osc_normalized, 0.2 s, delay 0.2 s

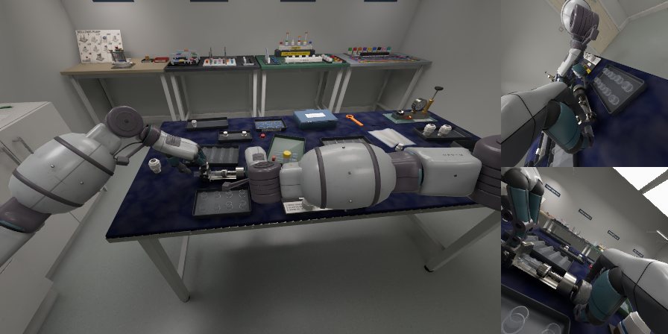R 785 -25 36, 45 0 -89, 89 1 45, 31, tips 22 22 152, 22 93 155, 9 54 80. L 769 181 60, 27 -12 -95, -1 99 -13, 17, tips 21 -32 153, 23 -84 155, 9 -55 93. Base. Head -1 40. Camera 251 -3 506, 77 -2 -64, -2 -100 0

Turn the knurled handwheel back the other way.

[0.010, 0.001, 0.001, -0.008, 0.392, -0.003, 0.37, 0.000, -0.007, 0.000, 0.000, 0.000, 0.000, 0.000, 0.000, 0.009, 0.000, 0.000, 0.000, 0.000, 0.000, 0.000, 0.74, 0.000, 0.000, 0.000, 0.000, 0.000, 0.000, 0.000, 0.000, 0.000, 0.000, 0.000, 0.000, 0.000, 0.000]
